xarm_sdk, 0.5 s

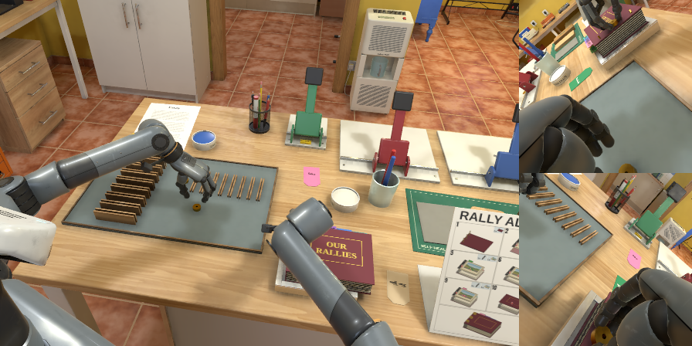R 617 -103 92, -2 -1 -100, 90 43 -2, 15, tips 16 30 123, 25 62 124, 6 62 125, -13 41 58. L 639 227 68, 0 2 -100, -41 91 2, 36, tips 16 -21 124, 26 -73 125, 6 -73 125, -13 -40 66. Base. Camera 12 -329 870, 66 37 -65, 50 -86 3
right.set_servo_cartesian([617.0, -103.0, 91.6, -179.0, -0.1, 115.4])
right.set_gripper_position(136)
right.move_thumb(16.3, 29.8, 123.3)
right.move_index(24.8, 61.7, 124.2)
right.move_middle(5.6, 61.6, 125.1)
right.move_ring(-13.4, 41.1, 57.8)
left.set_servo_cartesian([639.5, 226.7, 67.7, 178.9, 0.5, -155.9])
left.set_gripper_position(316)
left.move_thumb(16.5, -20.7, 123.9)
left.move_index(25.9, -72.8, 124.7)
left.move_middle(5.6, -73.0, 124.6)
left.move_ring(-13.1, -40.2, 66.2)
base.move(0.0, 0.0, 0.0)

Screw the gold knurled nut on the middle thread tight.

right.set_servo_cartesian([619.0, -101.8, 91.5, -179.1, 0.4, 52.2])
right.set_gripper_position(14)
right.move_thumb(17.0, 33.1, 122.3)
right.move_index(24.8, 60.6, 123.7)
right.move_middle(5.6, 59.9, 124.0)
right.move_ring(-13.3, 41.6, 57.2)
left.set_servo_cartesian([639.1, 227.1, 68.0, 178.9, 0.5, -155.9])
left.set_gripper_position(317)
left.move_thumb(16.6, -20.6, 123.9)
left.move_index(25.8, -72.9, 124.7)
left.move_middle(5.6, -72.7, 124.6)
left.move_ring(-13.3, -40.6, 65.9)
base.move(-0.1, 0.0, 0.0)
